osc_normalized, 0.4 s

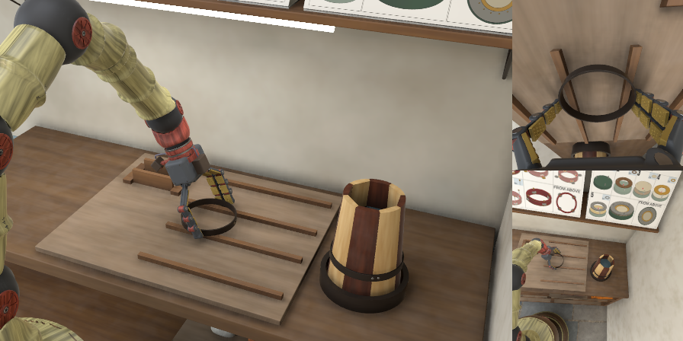R 607 133 26, 15 -37 -91, 93 37 1, 132. Base. Camera -133 -713 839, 62 59 -52, 70 -72 1

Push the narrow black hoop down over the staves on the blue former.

[-0.001, 0.001, 0.002, 0.000, 0.000, 0.000, -0.78, 0.000, 0.000, 0.000]
